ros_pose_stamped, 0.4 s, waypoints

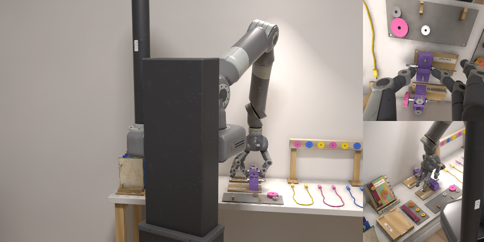R 622 52 76, 0 0 -100, -43 90 0, 39, tips 0 -31 176, 30 97 175, 0 31 178, -30 96 175. Base. Camera -1085 -597 621, 84 51 -17, 51 -86 -1
pose: {position: {x: 0.6216, y: 0.0523, z: 0.0764}, orientation: {x: -0.221, y: 0.975, z: 0.002, w: 0.003}}
gripper: {position: 0.0388}
thumb: {thumb_x: 0.0000, thumb_y: -0.0313, thumb_z: 0.1762}
index: {index_x: 0.0303, index_y: 0.0968, index_z: 0.1751}
middle: {middle_x: 0.0000, middle_y: 0.0308, middle_z: 0.1781}
ring: {ring_x: -0.0303, ring_y: 0.0964, ring_z: 0.1751}
base: {forward: 0.0000, left: 0.0000, turn_left: 0.000}

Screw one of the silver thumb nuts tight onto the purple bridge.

pose: {position: {x: 0.5792, y: 0.0332, z: 0.0857}, orientation: {x: -0.169, y: 0.986, z: 0.002, w: 0.003}}
gripper: {position: 0.0298}
thumb: {thumb_x: 0.0000, thumb_y: -0.0267, thumb_z: 0.1762}
index: {index_x: 0.0303, index_y: 0.1245, index_z: 0.1569}
middle: {middle_x: 0.0000, middle_y: 0.0258, middle_z: 0.1781}
ring: {ring_x: -0.0303, ring_y: 0.1245, ring_z: 0.1567}
base: {forward: 0.0009, left: 0.0000, turn_left: 0.000}
